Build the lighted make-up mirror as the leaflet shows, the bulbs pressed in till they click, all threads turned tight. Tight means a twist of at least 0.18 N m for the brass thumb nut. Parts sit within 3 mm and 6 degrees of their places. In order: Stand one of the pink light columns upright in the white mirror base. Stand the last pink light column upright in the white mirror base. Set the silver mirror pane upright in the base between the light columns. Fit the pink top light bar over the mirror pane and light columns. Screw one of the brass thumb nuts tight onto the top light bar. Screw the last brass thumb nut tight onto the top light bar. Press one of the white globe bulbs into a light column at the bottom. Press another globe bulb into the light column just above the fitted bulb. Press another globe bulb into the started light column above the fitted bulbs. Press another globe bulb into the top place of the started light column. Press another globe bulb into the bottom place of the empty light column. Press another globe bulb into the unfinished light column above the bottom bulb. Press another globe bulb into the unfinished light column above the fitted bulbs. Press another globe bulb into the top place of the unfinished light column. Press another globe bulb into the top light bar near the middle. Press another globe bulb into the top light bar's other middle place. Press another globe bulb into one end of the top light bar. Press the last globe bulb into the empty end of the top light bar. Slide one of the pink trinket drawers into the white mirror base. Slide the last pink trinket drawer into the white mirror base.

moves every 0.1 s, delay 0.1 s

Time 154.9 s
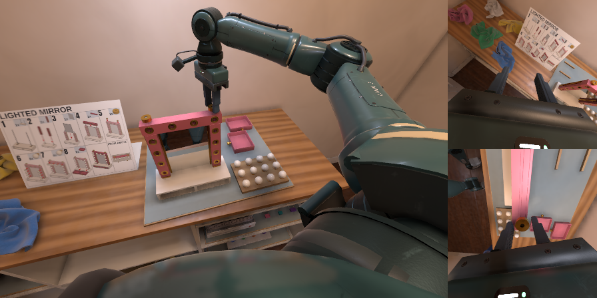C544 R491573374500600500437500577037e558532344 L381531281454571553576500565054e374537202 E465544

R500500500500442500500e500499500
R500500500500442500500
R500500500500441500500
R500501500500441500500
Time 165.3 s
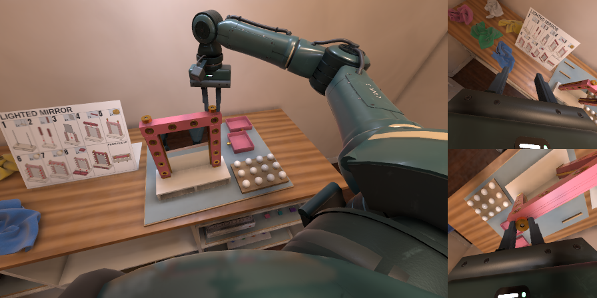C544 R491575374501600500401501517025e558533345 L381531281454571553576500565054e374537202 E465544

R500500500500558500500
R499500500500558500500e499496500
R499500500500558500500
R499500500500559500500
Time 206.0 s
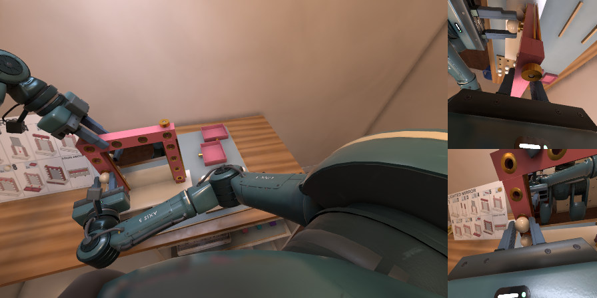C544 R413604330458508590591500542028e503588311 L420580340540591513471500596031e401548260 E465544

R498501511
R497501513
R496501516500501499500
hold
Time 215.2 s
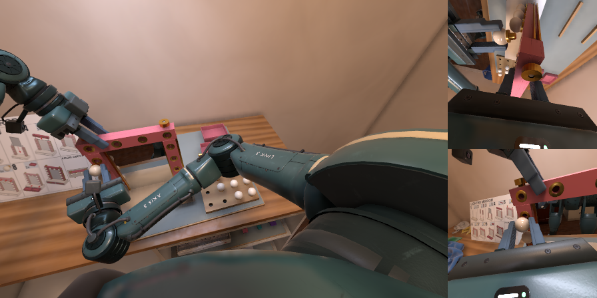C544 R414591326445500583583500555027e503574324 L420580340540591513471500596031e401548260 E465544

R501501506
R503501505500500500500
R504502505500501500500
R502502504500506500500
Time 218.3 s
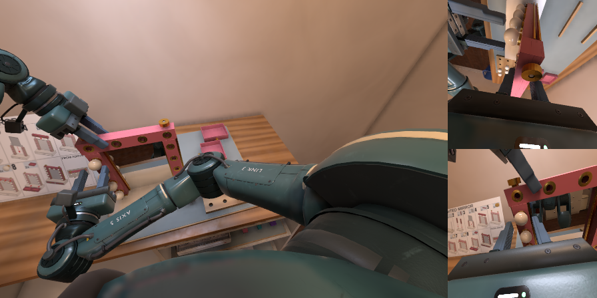C544 R415591325471502596596500529040e494577312 L421579340540591512470500596035e401548260 E465544

R548523519474499494500 L514499504
R552527526470498493500 L523500507e508498507
R554528525469498493500 L531501509e511497510
R556529522469499493500 L536500510
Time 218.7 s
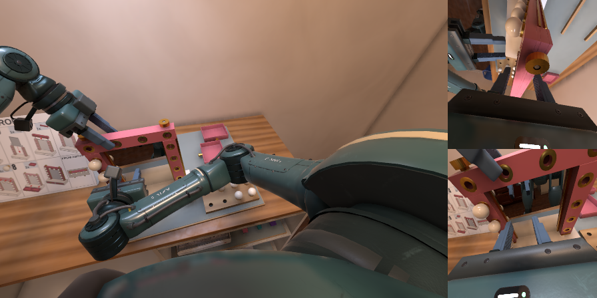C544 R435601331470540587595503531040e514581325 L426579341540591512470500596048e403548262 E465544

R556530518469499492500 L536500510
R556530515469499492500 L530501509
R556529512469499492500 L522501507
R557529510468499492500 L513500504500500499460
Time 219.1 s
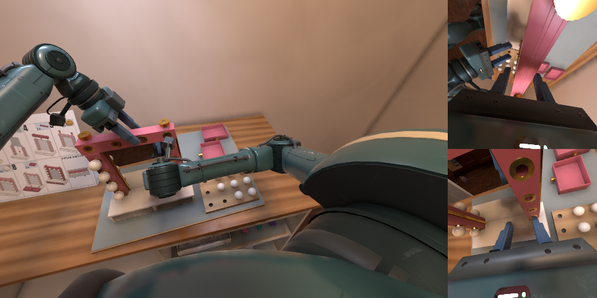C544 R460614339476578558595506531040e543582332 L441579346539591512471500596048e409547266 E465544

R556528508468499492500 L506500502500500499460
R553526507470499491500 L501500501500500500460
R548523506473499492500 L499501500500500500463
R538518504478499494500 L500502499
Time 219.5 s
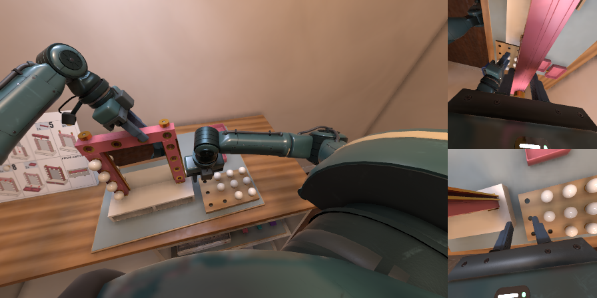C544 R484626343487598516595508529040e566575333 L445579347540591512470500595032e412547268 E465544

R528512502484500495500 L501506499
R516507501490500497500 L501509499
R507503501 L502513499
R501501500499500499500 L502514499
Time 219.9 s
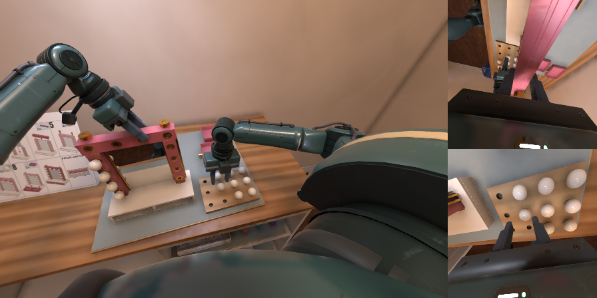C544 R497631345494599490596509528040e573573332 L445579347540591512470500596032e412547268 E465544

R499501500
hold
hold
hold
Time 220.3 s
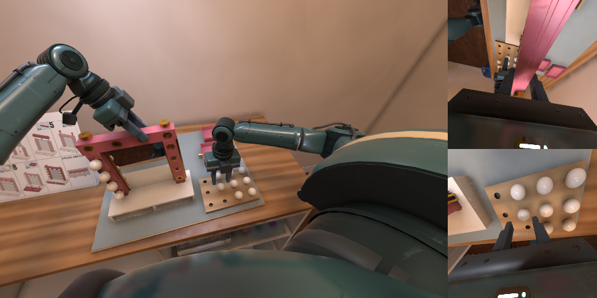C544 R497632345495599490596508528040e573573332 L445579348540591513470500596032e412547268 E465544

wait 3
R500499500
hold
R500500501
hold
R500503501
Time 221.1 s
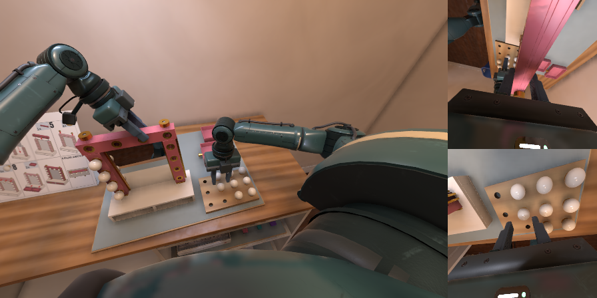C544 R497631345495599490596508528040e573573332 L445579348540591513470500596032e412547268 E465544

R500512501
R500521500
R500524500
R500521501500500500460
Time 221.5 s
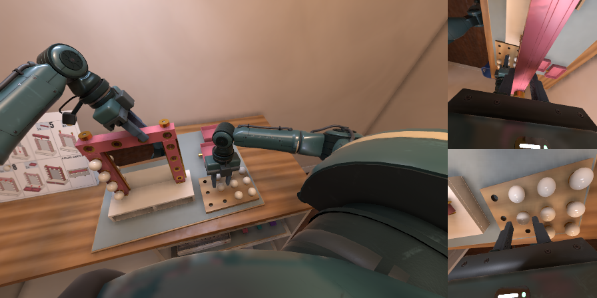C544 R497637345495599490596508528040e572574331 L445579347540591513470500596032e412547268 E465544

R501512501
R500504500
hold
R500499501
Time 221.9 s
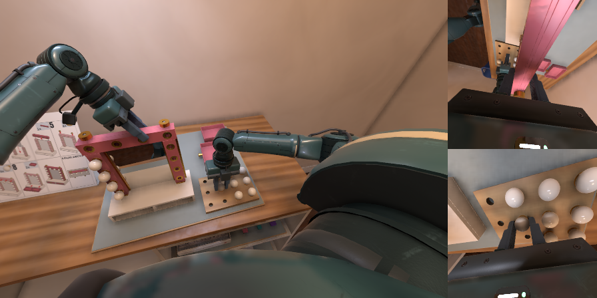C544 R498642345495599490596508528028e572576331 L445579348540591513470500596032e412547268 E465544

R500489501
R498478501501499501500
R491476498509497507500
R484481496518496513500
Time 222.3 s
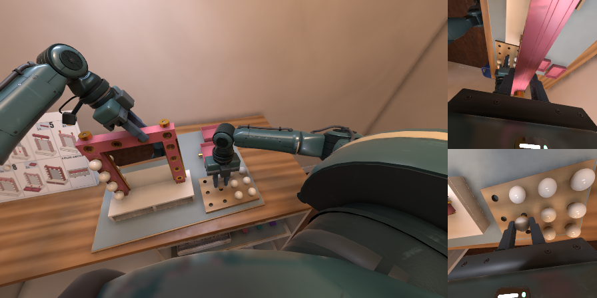C544 R497635345493599492595509529028e573574331 L445579347540591513470500596032e412547268 E465544

R479491495525495517500
R476499495529494519500
R475502494530493518500
R475500493530494517500
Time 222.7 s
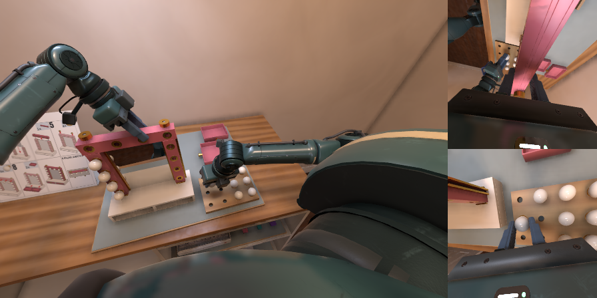C544 R487632343467590528588519543028e580574328 L445579348540591513470500596032e412547268 E465544

R476499493530495516500
R478498494531496515500
R478498494531497514500
R479497493531498513500
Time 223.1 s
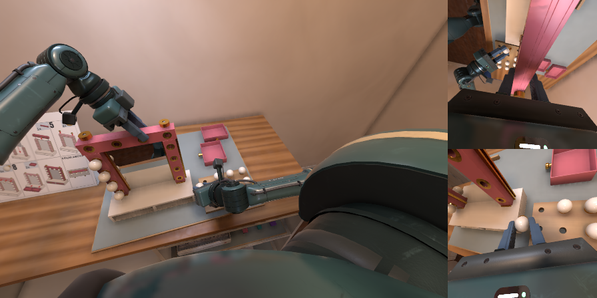C544 R477631339445560559580516558028e581584319 L445579347540591513470500596032e412547268 E465544

R479496494532500512500
R477496497532501512500
R477497502526500510500
R479499510514500505500
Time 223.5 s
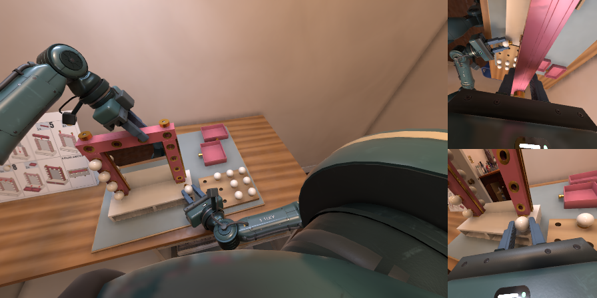C544 R468630336438517576578503563028e574599307 L445579348540591513470500596032e412547268 E465544

R486500513505500501500
R494500508501500500500
hold
R500500501
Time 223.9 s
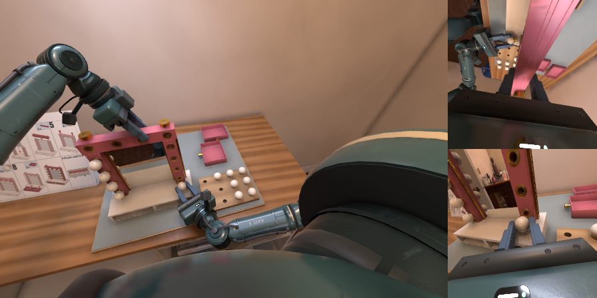C544 R463630339437509577578500563028e568602306 L445579347540591513470500596032e412547268 E465544

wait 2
R498500507
R497499512
R498500511
R501501506
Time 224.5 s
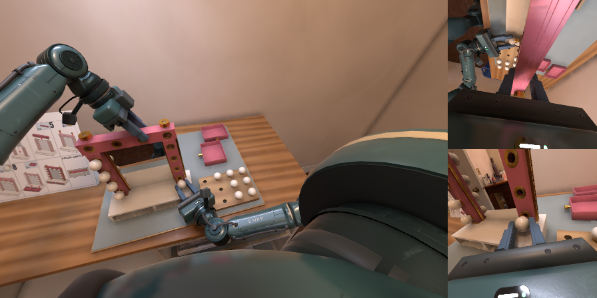C544 R462630342437509577578500563028e567601307 L445579347540591513470500596032e412547268 E465544

R503501505
R504501505500501500500
R503501503500506500500
R501501503500512500500
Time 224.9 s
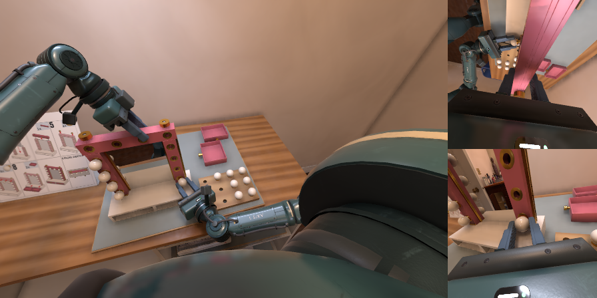C544 R463630343437509577577500563028e568601308 L445579348540591513470500596032e412547268 E465544

R499500503500516500500
R498500504500517500500
R497501504500515500500e475511490
R497501504500511500500
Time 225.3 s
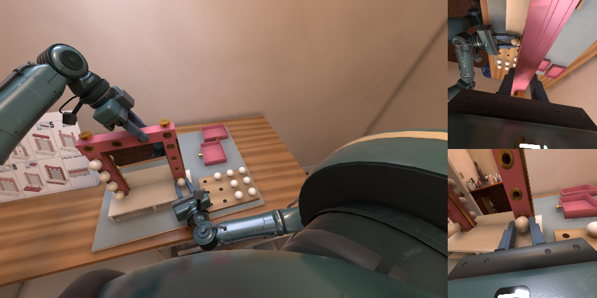C544 R461630344453509588588501547028e560606302 L445579348540591513470500596032e412547268 E465544

R497501506500506500500
R497500509
R497500512
R496500515
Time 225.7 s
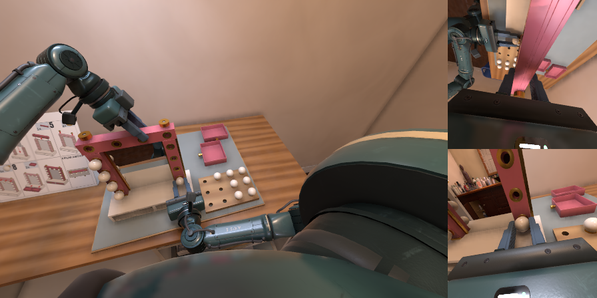C544 R460630345463509592593501537028e553608300 L444579348540591513470500596032e412547269 E465544

R496500515
hold
hold
R498500507
R500500501
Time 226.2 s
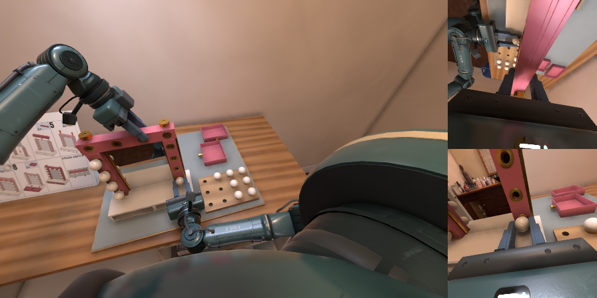C544 R460630345463509592593501537028e553608301 L444579348540591513470499596032e412547269 E465544

R500500499 L502514499
R500500498
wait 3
R501500498500500500512
hold
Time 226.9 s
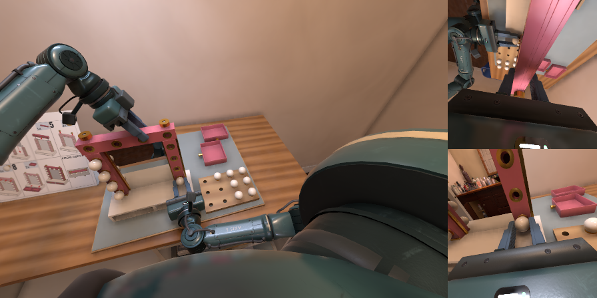C544 R460630344463509592593501537028e554608300 L445579347540591513470499596032e411547268 E465544

hold
hold
R501500495
R505500485
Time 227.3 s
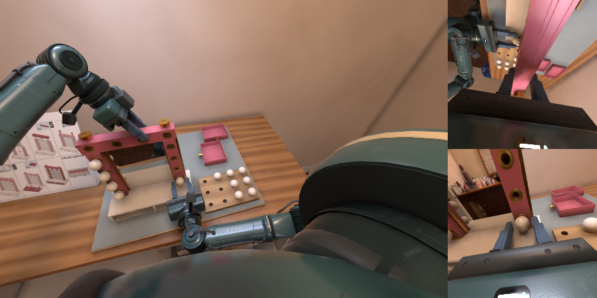C544 R461629344463509592593501537040e554608300 L445579348540591513470499596032e412547268 E465544

R512500482494499498500
R521501488485499496500
R524503500476499494503
R524505512470499492500
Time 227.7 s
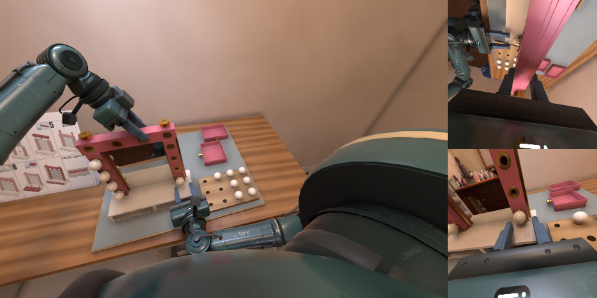C544 R466629338463519591593502538040e560608298 L445579348540591513470499596032e412547268 E465544

R522505518468498491500
R521505519467498491500
R522504518466499490500
R522504516466500490500
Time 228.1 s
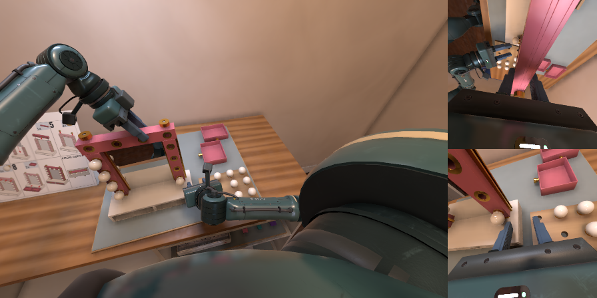C544 R477631345467563570592507538043e570601307 L445579348540591513470499596032e411547268 E465544

R521504516466500490500
R521503516466500489500
R520501515467501489500
R518499514469501489500
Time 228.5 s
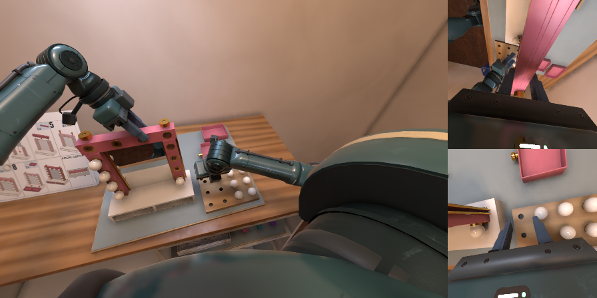C544 R486632352480593531594509533043e570591319 L445579348540591513470499596032e411547268 E465544

R515499511474500491500
R511499508481500494500
R506500505489501496500
hold
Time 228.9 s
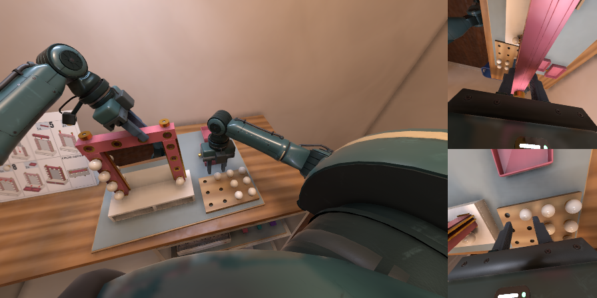C544 R493631357493600493595509528043e562587326 L445579348540591513470499596032e411547268 E465544

hold
R500501500500500500500
hold
hold
R500513500
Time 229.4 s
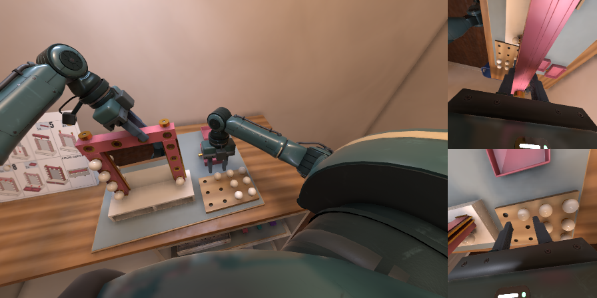C544 R494631358495599489596508528043e561586327 L445579348540591513470499596032e411547268 E465544

R500524500
R500526500
R500522500500499500460
R500514500500499500460
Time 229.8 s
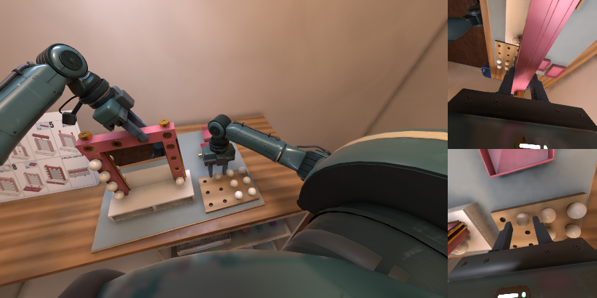C544 R494639358495599489596508528043e561588326 L445579348540591513470499596032e411547268 E465544

R500505501500500500461
hold
hold
hold
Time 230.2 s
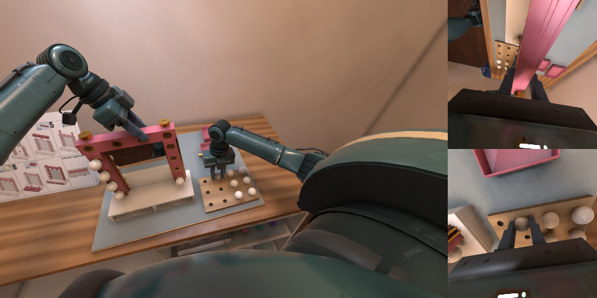C544 R494642357495599489596508528028e561589325 L445579348540591513470499596032e412547268 E465544

R500498501
R500488501
R498478500501500501500
R492474495509498507500
R485475489518495513500
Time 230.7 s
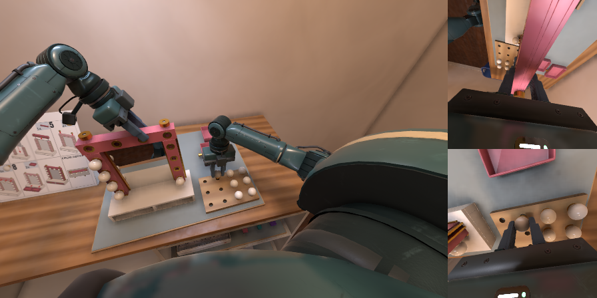C544 R494637357494599490596508528028e562588326 L445579348540591513470499596032e411547268 E465544

R481482486524494517500e528505483
R478489485528494519500e528509477
R477491484530494519500e525510475
R477490483531494518500e520512473
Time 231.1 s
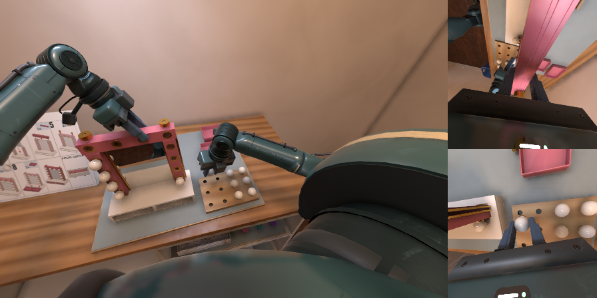C544 R486628352471593523590518541028e573589319 L445579348540591513470499596032e411547268 E465544

R478490483532495516500e514515469
R479489484532496515500e508519465
R481488484531497514500
R483487485530499513500
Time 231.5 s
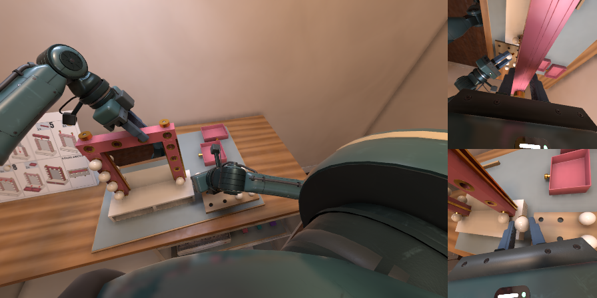C544 R476624344447563557581517557028e580596306 L445579348540591513470499596032e411547268 E465544

R483488487530500512500
R482488490529501511500
R481491495524500509500
R482496506515500505500
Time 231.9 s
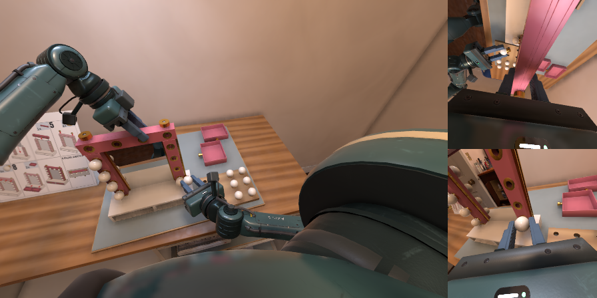C544 R470619337438528574578507562028e577606288 L445579348540591513470499596032e411547268 E465544

R486499512
R493499510502500500500
R498500504
hold
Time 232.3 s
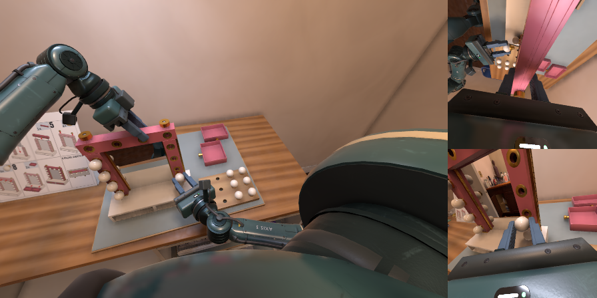C544 R463617339437509577577501563028e571609286 L445579348540591513470499596032e412547268 E465544

hold
hold
R499501508
R497501513
R498501512
